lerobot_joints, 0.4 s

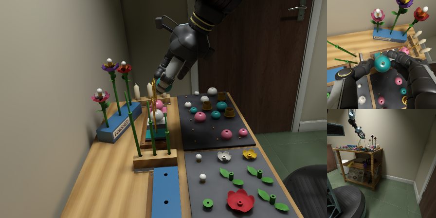R joints 3 40 42 115 87 -45 19, 723 273 1003, 56 -10 -82, -9 -99 6, 42, tips 0 -31 176, 30 23 176, 0 34 179, -30 95 177. Torso joints 553. Base. Camera 573 910 1252, 22 -86 -46, -97 -20 -10
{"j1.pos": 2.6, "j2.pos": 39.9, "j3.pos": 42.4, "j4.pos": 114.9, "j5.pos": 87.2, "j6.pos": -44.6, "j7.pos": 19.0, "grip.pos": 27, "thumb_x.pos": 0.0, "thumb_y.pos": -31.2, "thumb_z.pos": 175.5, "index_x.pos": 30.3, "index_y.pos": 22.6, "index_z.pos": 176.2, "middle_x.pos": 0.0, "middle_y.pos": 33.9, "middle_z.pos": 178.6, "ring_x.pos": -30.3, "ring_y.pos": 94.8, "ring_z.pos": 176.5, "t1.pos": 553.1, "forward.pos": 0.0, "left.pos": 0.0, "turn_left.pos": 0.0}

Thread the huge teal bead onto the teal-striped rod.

{"j1.pos": 2.7, "j2.pos": 40.5, "j3.pos": 42.1, "j4.pos": 113.8, "j5.pos": 87.2, "j6.pos": -44.4, "j7.pos": 18.0, "grip.pos": 17, "thumb_x.pos": 0.0, "thumb_y.pos": -23.9, "thumb_z.pos": 173.5, "index_x.pos": 30.3, "index_y.pos": 22.6, "index_z.pos": 176.1, "middle_x.pos": 0.0, "middle_y.pos": 20.0, "middle_z.pos": 175.6, "ring_x.pos": -30.3, "ring_y.pos": 94.8, "ring_z.pos": 176.6, "t1.pos": 553.1, "forward.pos": 0.0, "left.pos": 0.0, "turn_left.pos": 0.0}
